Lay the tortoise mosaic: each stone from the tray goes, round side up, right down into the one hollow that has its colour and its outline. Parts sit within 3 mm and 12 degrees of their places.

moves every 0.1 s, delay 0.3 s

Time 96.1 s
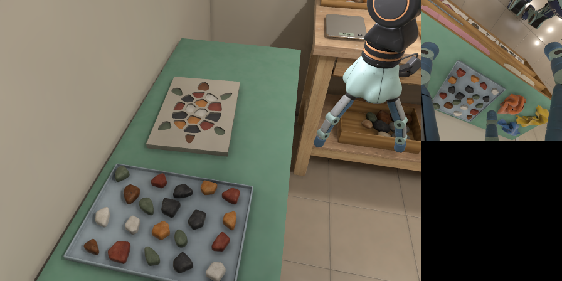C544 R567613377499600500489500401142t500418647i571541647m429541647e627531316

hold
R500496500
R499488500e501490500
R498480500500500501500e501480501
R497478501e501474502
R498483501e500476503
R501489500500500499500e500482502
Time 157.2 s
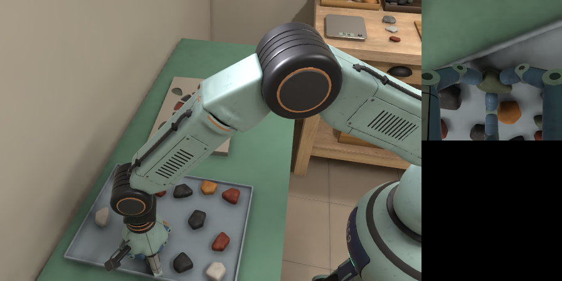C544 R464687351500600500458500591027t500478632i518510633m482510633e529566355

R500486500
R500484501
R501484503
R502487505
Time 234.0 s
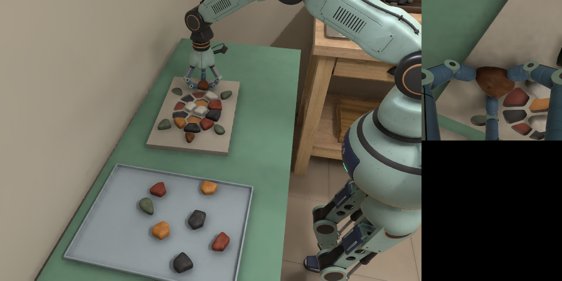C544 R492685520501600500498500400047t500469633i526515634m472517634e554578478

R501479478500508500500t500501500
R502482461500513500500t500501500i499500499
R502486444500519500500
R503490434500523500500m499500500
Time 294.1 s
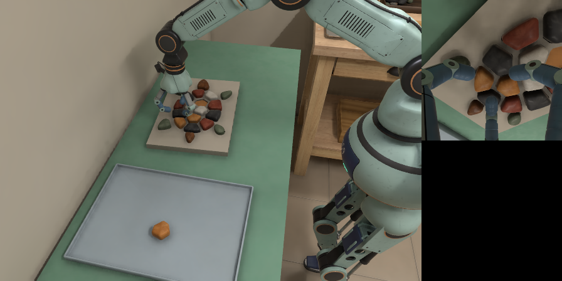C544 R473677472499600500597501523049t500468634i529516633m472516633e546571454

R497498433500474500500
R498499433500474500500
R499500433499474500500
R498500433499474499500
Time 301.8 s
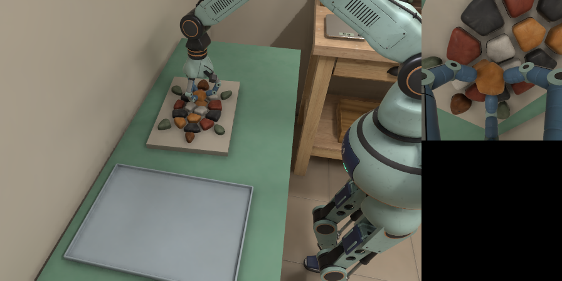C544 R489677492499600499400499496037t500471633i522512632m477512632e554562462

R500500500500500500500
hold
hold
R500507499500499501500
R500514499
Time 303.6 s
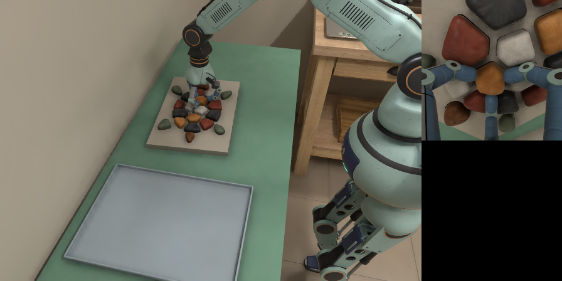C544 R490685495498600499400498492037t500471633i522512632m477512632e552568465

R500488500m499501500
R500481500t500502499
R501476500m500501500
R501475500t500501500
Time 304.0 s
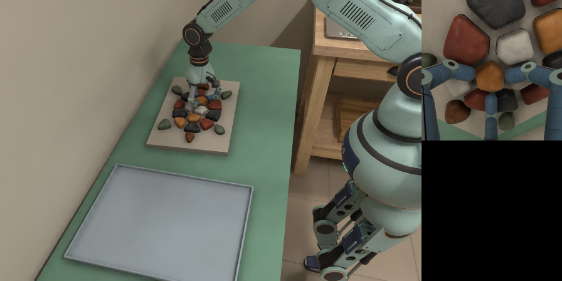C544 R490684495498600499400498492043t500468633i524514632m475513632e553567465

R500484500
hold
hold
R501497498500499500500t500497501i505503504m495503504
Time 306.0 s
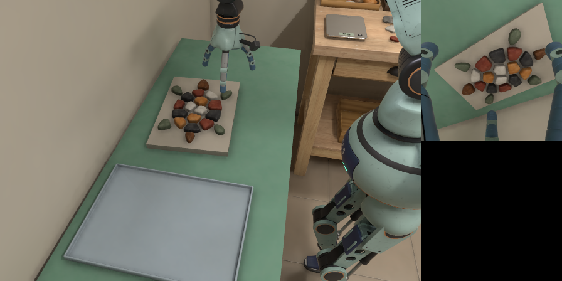C544 R511643474499600500406499466142t500418646i571541646m429541647e580533447

hold
hold
hold
hold
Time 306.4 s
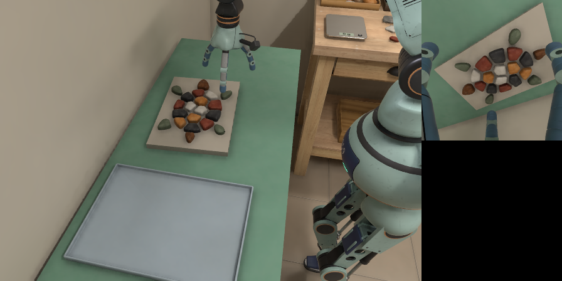C544 R511643474499600500406499466142t500418646i571541646m429541647e580533447

hold
hold
hold
hold
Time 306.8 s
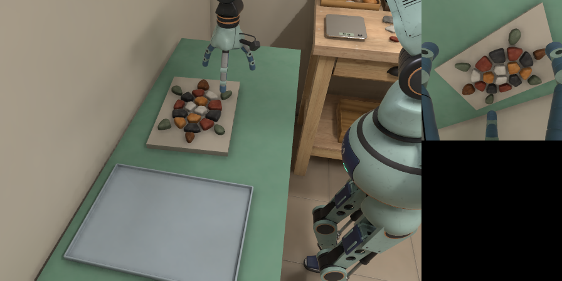C544 R511643474499600500406499466142t500418646i571541646m429541647e580533447

done
